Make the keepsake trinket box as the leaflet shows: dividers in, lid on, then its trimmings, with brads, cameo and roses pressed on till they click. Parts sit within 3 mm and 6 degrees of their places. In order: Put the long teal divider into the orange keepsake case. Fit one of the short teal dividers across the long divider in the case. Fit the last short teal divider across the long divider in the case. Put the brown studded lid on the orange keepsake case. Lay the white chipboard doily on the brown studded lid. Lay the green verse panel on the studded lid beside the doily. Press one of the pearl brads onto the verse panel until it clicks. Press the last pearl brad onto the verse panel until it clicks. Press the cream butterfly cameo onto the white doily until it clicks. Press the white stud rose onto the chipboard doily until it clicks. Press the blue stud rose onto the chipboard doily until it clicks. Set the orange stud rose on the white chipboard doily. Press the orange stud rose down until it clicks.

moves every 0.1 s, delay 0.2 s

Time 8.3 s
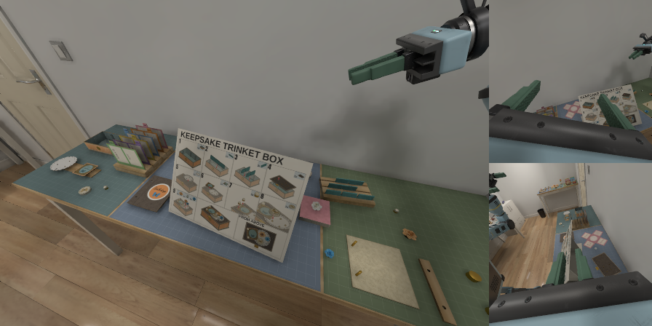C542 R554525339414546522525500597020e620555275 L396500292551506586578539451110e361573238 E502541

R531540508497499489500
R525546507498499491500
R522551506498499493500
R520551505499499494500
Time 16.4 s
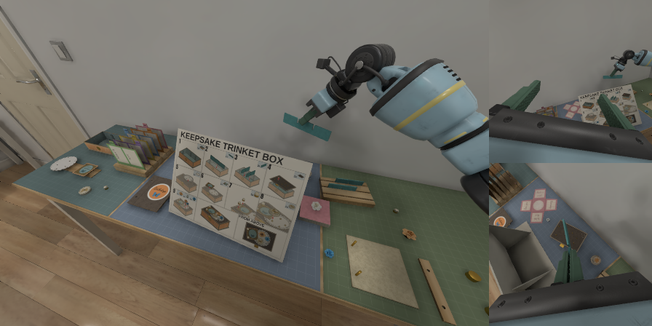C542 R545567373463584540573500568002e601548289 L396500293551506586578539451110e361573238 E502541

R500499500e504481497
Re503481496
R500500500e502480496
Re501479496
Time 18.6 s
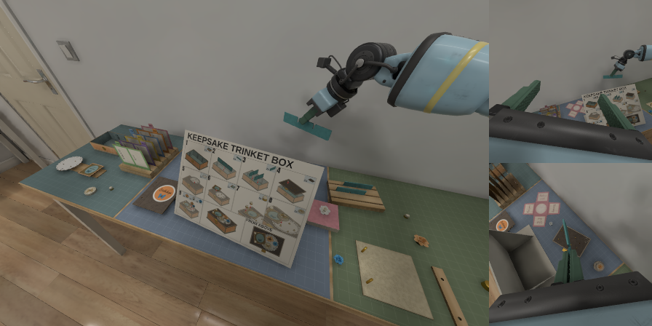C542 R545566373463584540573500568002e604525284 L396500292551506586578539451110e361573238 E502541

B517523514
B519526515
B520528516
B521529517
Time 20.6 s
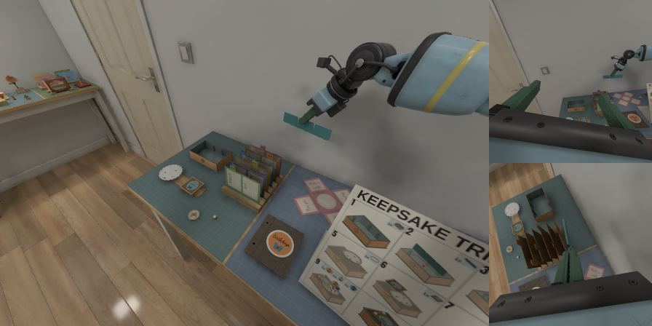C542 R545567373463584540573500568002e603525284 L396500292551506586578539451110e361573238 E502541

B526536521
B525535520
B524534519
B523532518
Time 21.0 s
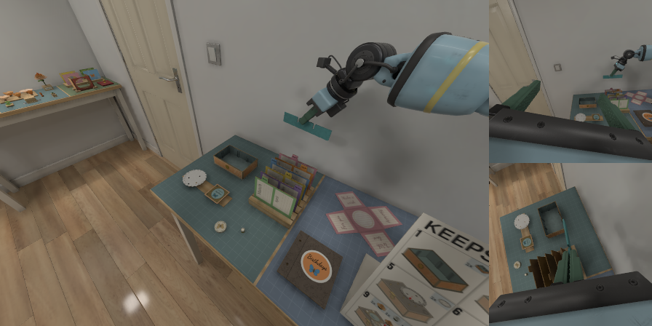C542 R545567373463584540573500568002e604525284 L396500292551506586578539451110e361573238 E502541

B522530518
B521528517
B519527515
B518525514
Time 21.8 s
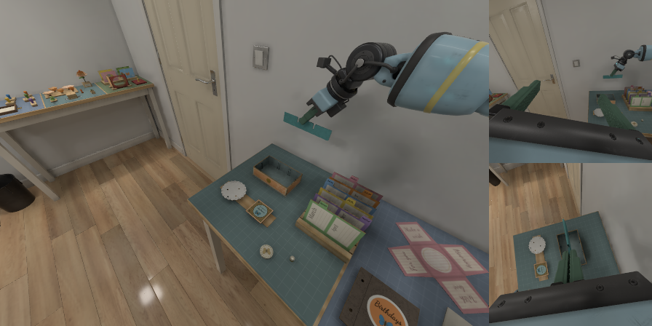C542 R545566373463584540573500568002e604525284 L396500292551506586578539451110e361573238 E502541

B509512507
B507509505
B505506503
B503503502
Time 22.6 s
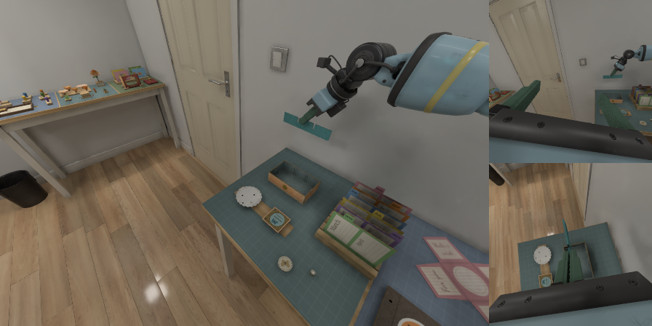C542 R545567373463584540573500568002e604525284 L396500292551506586578539451110e361573238 E502541

R501533500
R502538500
R502543500
R502545499500499500500
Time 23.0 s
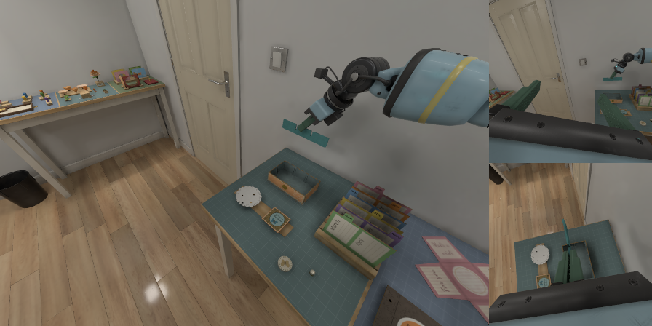C542 R545575373463584540573500568002e605528285 L396500292551506586578539451110e361573238 E502541

R502546499
R502546499
R502544500e498518503
R502542500
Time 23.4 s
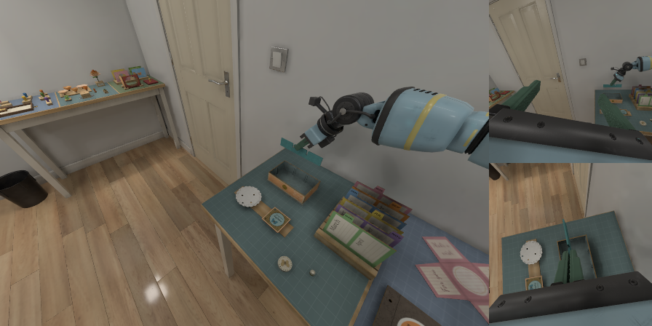C542 R546594373463584539572500569002e606538286 L396500292551506586578539451110e361573238 E502541

R501535499
R501527499
R501515500
hold
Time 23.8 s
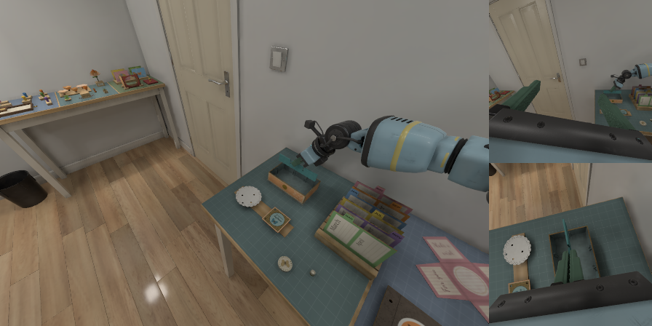C542 R547612372462584539572500569002e605546286 L396500292551506586578539451110e361572238 E502541

hold
hold
R500500500500499500500
hold
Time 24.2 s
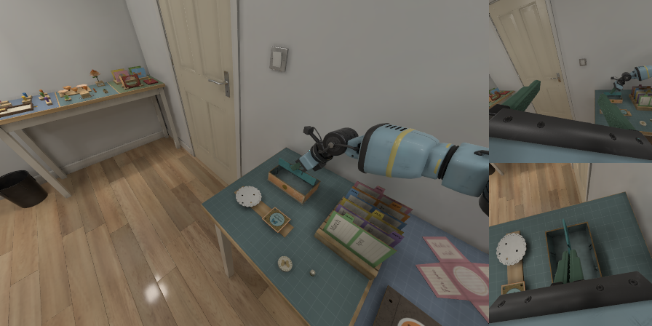C542 R547616373463584539573500569002e604548287 L396500292551506586578539451110e361572238 E502541

R500501500
R499503499
R499504499
R499505499
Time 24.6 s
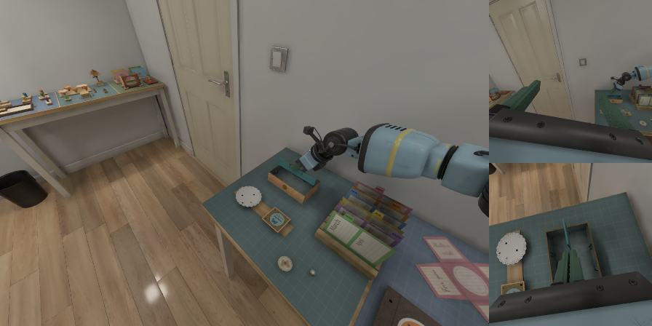C542 R547616373462584539572500569002e604548287 L396500292551506586578539451110e361573238 E502541

R499506500
R500506500
R500505500
R500505500
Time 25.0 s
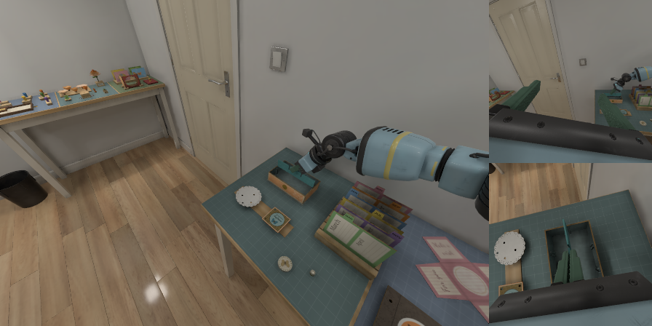C542 R546618372462584539572500569002e604549287 L396500292551506586578539451110e361573238 E502541

R500504500
hold
hold
R500501500
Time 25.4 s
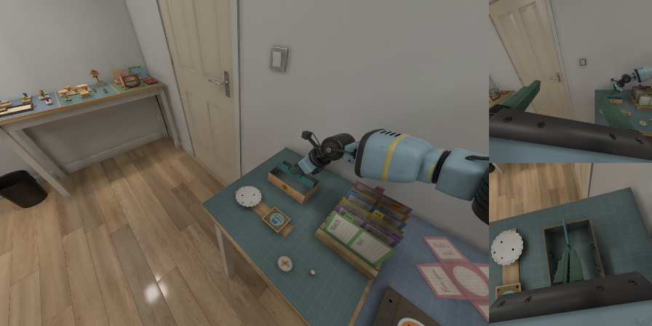C542 R547620372462584539572500569002e604550287 L396500292551506586578539451110e361573238 E502541

R500502500499501500500
R500505500
R501508500
R501512500
R500514500
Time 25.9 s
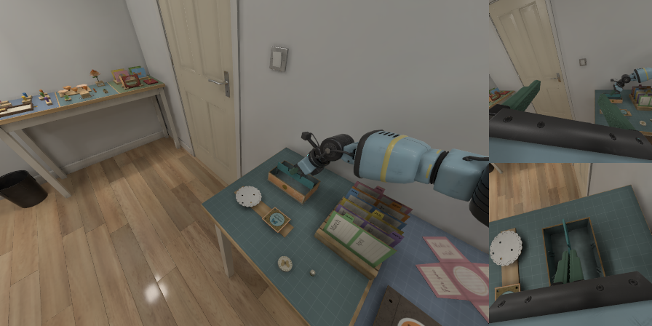C542 R547622372463584539573501569002e603551287 L396500292551506586578539451110e361573238 E502541

R499514500
R500514500
R500511500
R500507500
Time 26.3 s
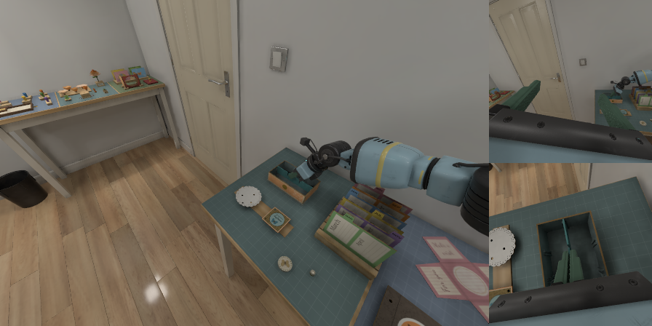C542 R547628372462584539573501569002e602554287 L396500292551506586578539451110e361573238 E502541

R500503500
hold
hold
R500501500500500500513
hold
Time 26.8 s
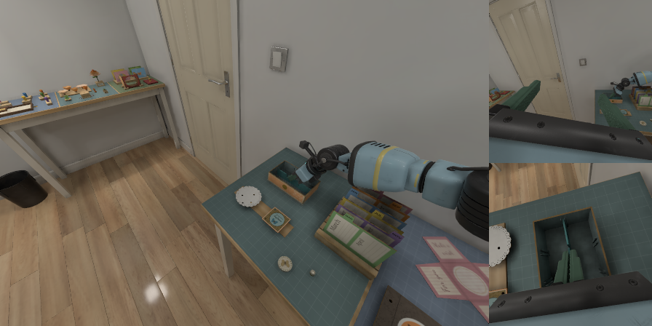C542 R547630372462584539573501569002e601556288 L396500292551506586578539451110e361572238 E502541

hold
hold
R500496500
R500489500
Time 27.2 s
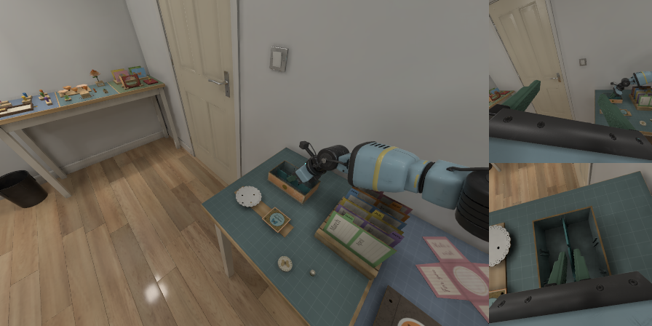C542 R547630372462584539573501569015e601556288 L396500292551506586578539451110e361572238 E502541

R500482500
R500476499
R500473500
R500474500e503483499
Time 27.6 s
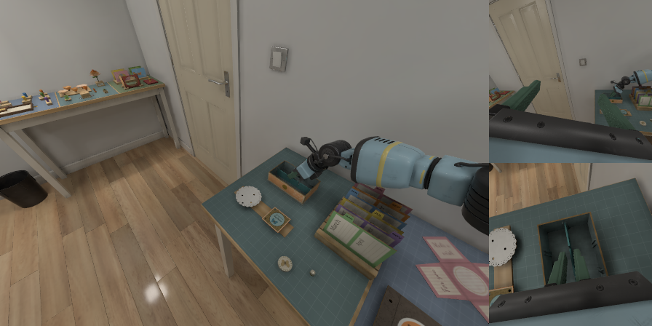C542 R546625372462584539573501569015e602554287 L396500292551506586578539451110e361572238 E502541

R500481500
hold
hold
hold
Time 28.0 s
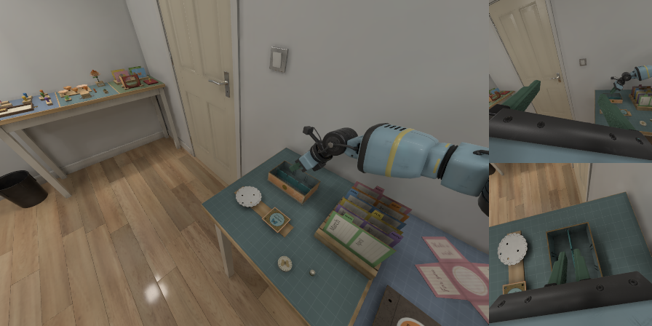C542 R547616372462584539573500569015e604548287 L396500293551506586578539451110e361573238 E502541

hold
hold
R505489498500499500500
R512478494500498501500
R519468492501498501500
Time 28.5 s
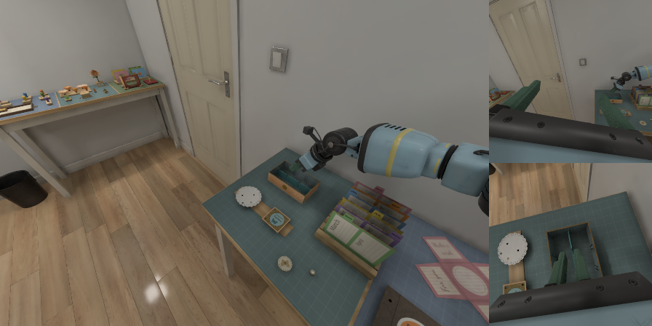C542 R547616372462584539572501569015e604548287 L396500292551506586578539451110e361573238 E502541

R521464490501498501500
R522459489501497501500
R524459488501496500503
R527462487501496501500
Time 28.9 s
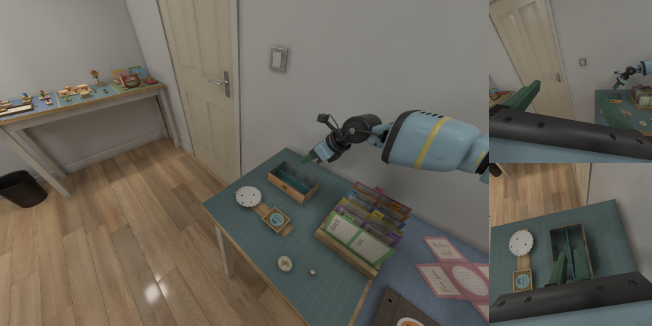C542 R555601369460583539570501571015e612542282 L396500292551506586578539451110e361573238 E502541

R529466486501496501500
R533474484501496501500e522493476
R537482483501496502500e522497475
R540491481501495502500e522503474
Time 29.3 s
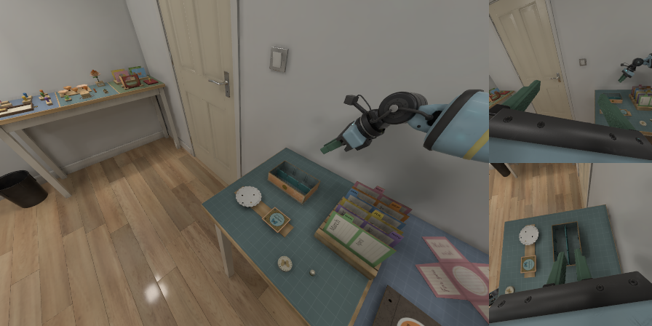C542 R567585363457582538566500575018e622537273 L396500292551506586578539451110e361573238 E502541

R539497481501495502503e520505474
R534500484501495502500e515506480
R527500487501496501500
R515500493
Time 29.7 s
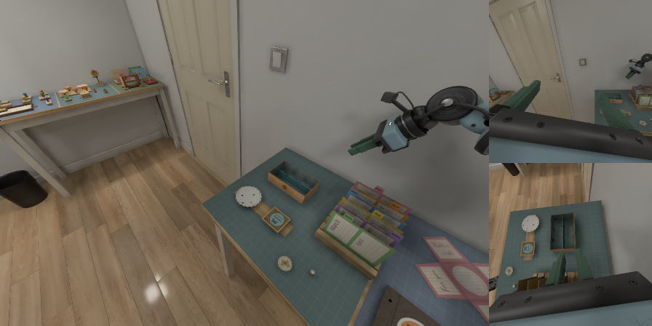C542 R584581355452580537560500580021e631537262 L396500292551506586578539451110e361573238 E502541

hold
hold
hold
hold
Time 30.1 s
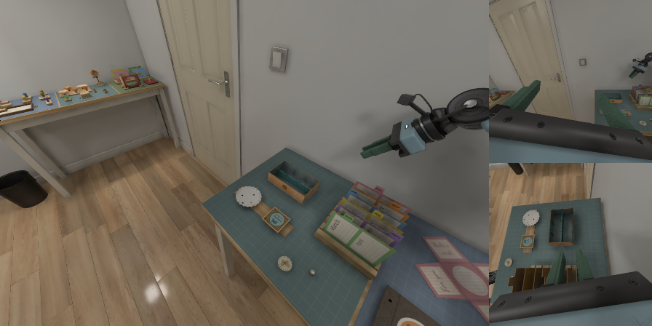C542 R589581352450579536558500581021e634539257 L396500292551506586578539451110e361573238 E502541

hold
R500500500
B498498499
B495494498
B491491497
B488488496
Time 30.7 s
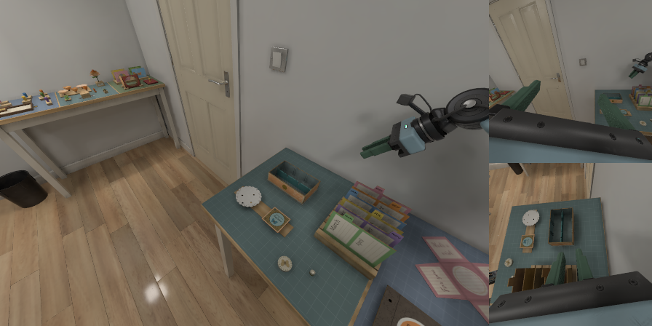C542 R589581352450579536558500581021e635539257 L396500292551506586578539451110e361573238 E502541

B486485496
B484483495
B481480494
B478478492
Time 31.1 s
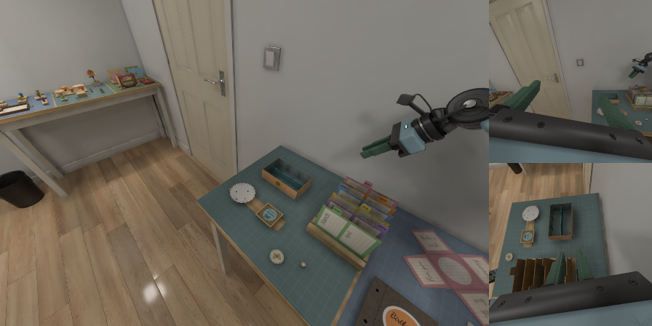C542 R589581352450579536558500581021e635539257 L396500292551506586578539451110e361573238 E502541

B476475492
B474473491
B472471490
B470470490
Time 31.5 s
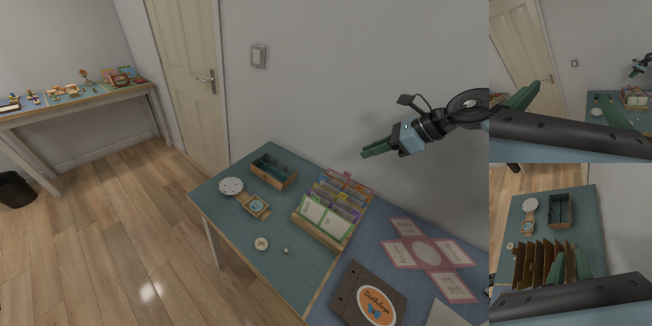C542 R589581352450579536558500581021e635539257 L396500292551506586578539451110e361573238 E502541

B469468490
B467466489
B465464488
B464463488
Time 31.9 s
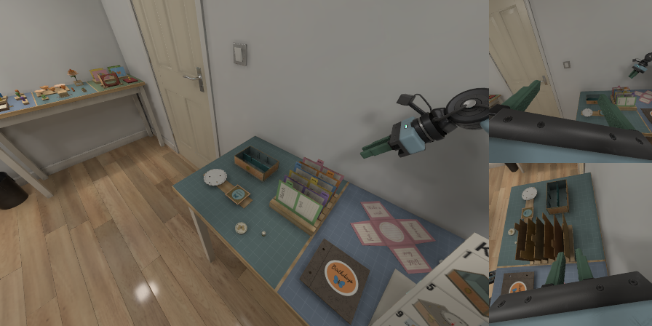C542 R589581352450579536558500581021e634539257 L396500292551506586578539451110e361573238 E502541

B464462488
B463462487
B462462487
B462461487
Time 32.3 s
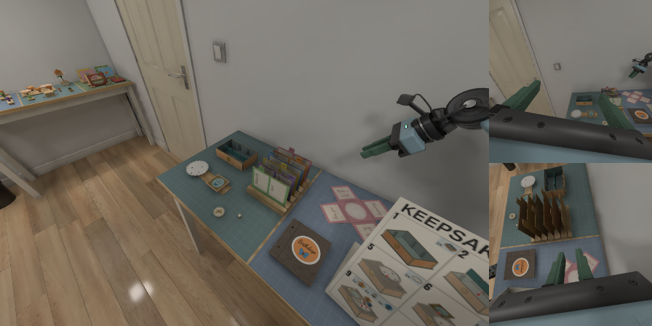C542 R589581352450579536558500581021e634539258 L396500292551506586578539451110e361573238 E502541

B462461487
B462461487
B463461488
B463462488
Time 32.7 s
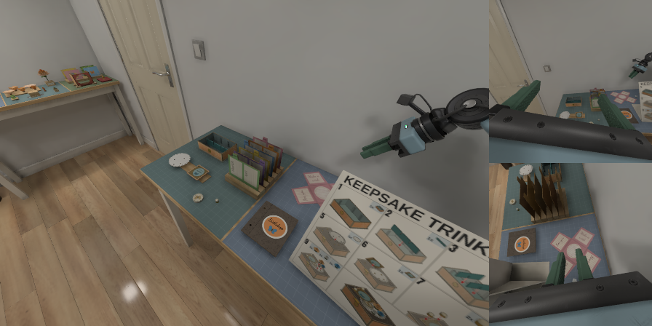C542 R589581352450579536558500581021e634539258 L396500292551506586578539451110e361573238 E502541

B464463488
B465464488
B466466488
B468467489
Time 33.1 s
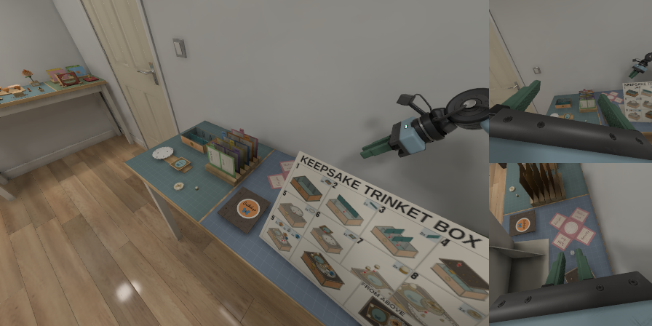C542 R589581352450579536558500581021e634539257 L396500292551506586578539451110e361573238 E502541

B470469490
B471470490
B473472491
B475474492
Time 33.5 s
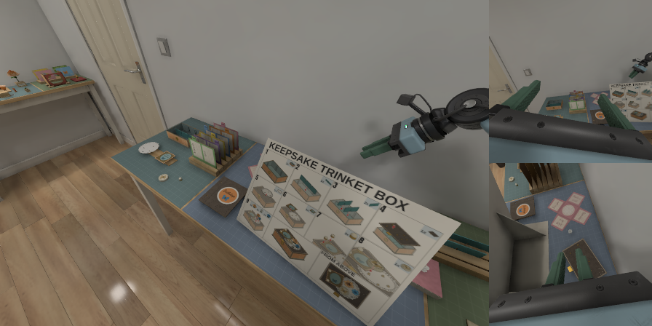C542 R589581352450579536558500581021e634539258 L396500292551506586578539451110e361573238 E502541

B478477493
B480480493
B483482494
B485485495
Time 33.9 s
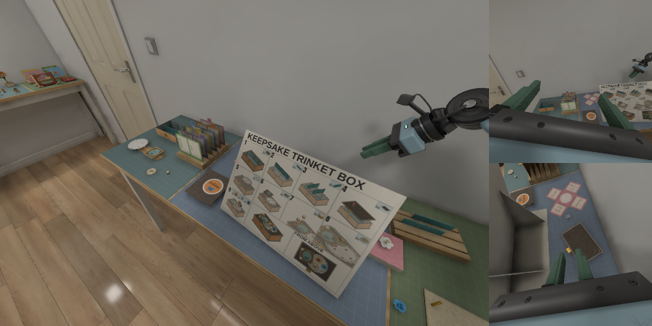C542 R589581352450579536558500581021e634539258 L396500292551506586578539451110e361573239 E502541

B488487496
B491490496
B493493497
B496496499
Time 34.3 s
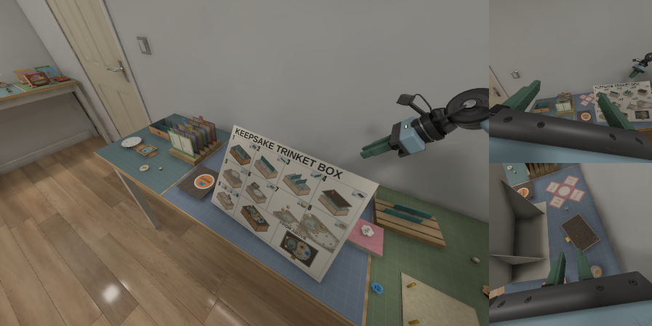C542 R589581352450579536558500581021e634539258 L396500292551506586578539451110e361573238 E502541

hold
hold
hold
hold
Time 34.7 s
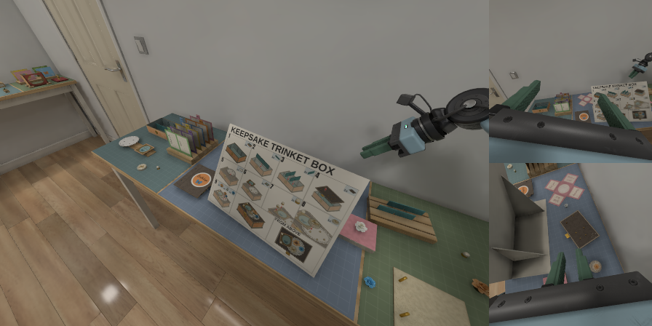C542 R589581352450579536558500581021e634539258 L396500292551506586578539451110e361573239 E502541

hold
hold
hold
R511500495500499501500
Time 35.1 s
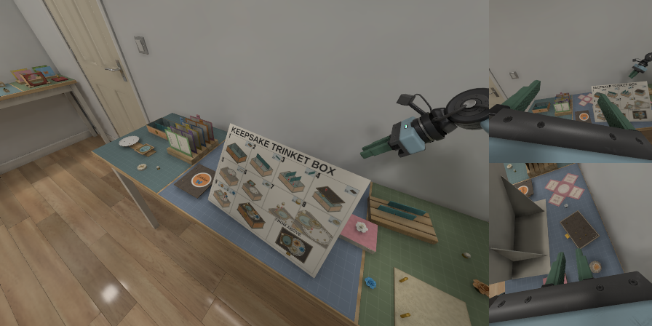C542 R589581352450579536558500581021e634539258 L396500292551506586578539451110e361573238 E502541

R523500489501497501500
R534501484501496501500
R538502481501495502500
R539507480501495502500
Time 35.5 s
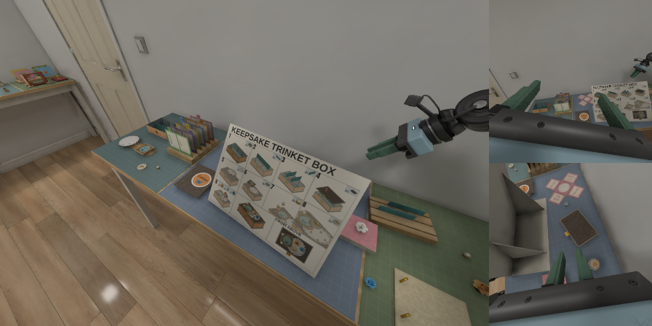C542 R594581350449578535557500582021e636540255 L396500292551506586578539451110e361573238 E502541

R537514481501495502500
R533524484501495502500
R529533486501496501500
R524539488500496501500
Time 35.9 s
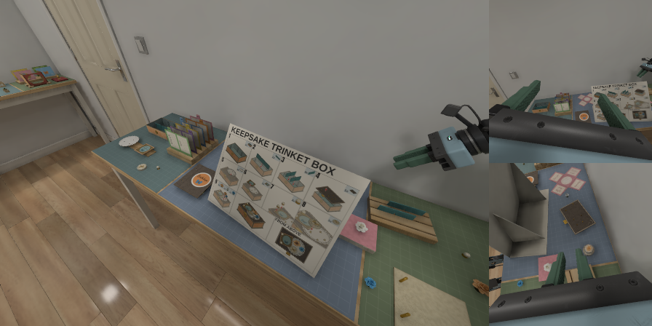C542 R610584342444576533550500586021e640543247 L396500292551506586578539451110e361573238 E502541

R521543490500497501500
R518543491501497501500e499511504
R517541491501497501500
R515534492500497501500
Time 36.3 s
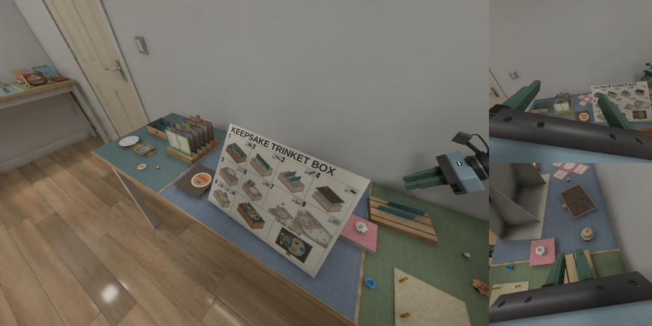C542 R621600337440574530545500589021e641549245 L396500292551506586578539451110e361573238 E502541

R512528493500498500500
R506516497
R502505499500500500500
hold
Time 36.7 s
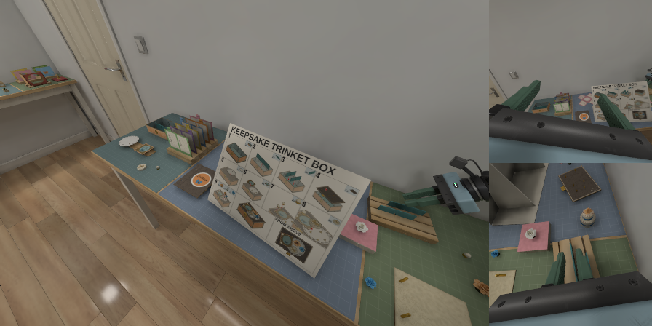C542 R628615333438573528541500591021e640554247 L396500292551506586578539451110e361572238 E502541

hold
R496506502
R492512504
R489516505
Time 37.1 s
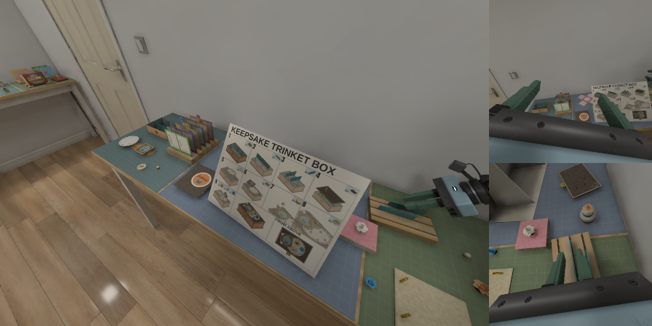C542 R628617333438573528541500591021e640554247 L396500292551506586578539451110e361573238 E502541

R489518505500501501500
R491517503
R494514502
R496510502
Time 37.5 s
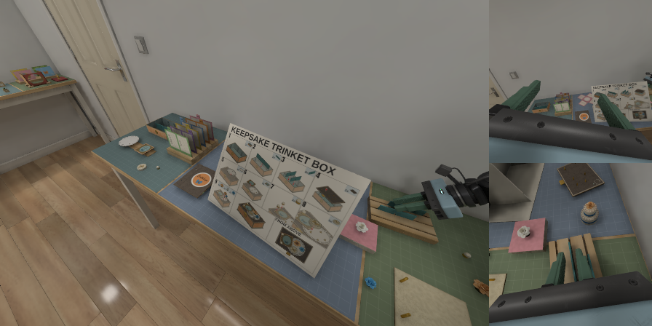C542 R624623335438573528542500591021e638557250 L396500292551506586578539451110e361573238 E502541

R498507501
hold
R500501500
hold
